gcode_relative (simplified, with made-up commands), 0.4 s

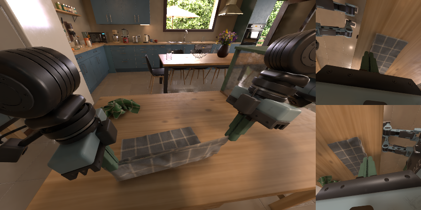R 393 -239 982, -7 26 -96, -100 -8 5, 2. L 371 76 962, -3 -20 -98, 100 8 -5, 2. Base. Head -8 35. Camera 234 -12 1214, 81 -11 -57, -14 -99 0

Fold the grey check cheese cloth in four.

T1 G91 G1 X43.2 Y2.3 Z-21.4 A-0.4 B5.3 C0.2 S5.5
T2 G91 G1 X36.8 Y3.7 Z-21.0 A-0.7 B5.1 C0.1 S0.0
